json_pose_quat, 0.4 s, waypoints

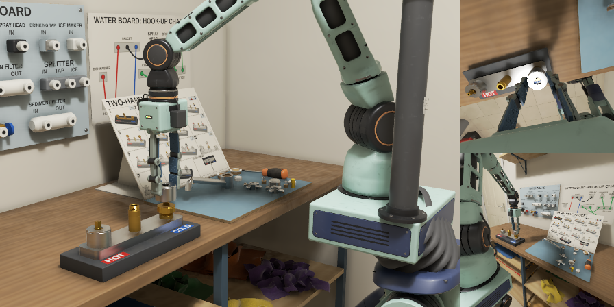R 417 235 128, -1 0 -100, 0 -100 0, 46. Base. Camera -403 1182 467, 55 -81 -21, -82 -57 1
{"arm": {"position": [0.417, 0.235, 0.128], "rotation": [0.002, 1.000, 0.002, -0.003], "gripper": 0.046}, "base": [0.000, 0.000, 0.000]}

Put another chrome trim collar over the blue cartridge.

{"arm": {"position": [0.417, 0.235, 0.117], "rotation": [0.005, 1.000, 0.003, 0.000], "gripper": 0.037}, "base": [0.001, 0.001, 0.000]}
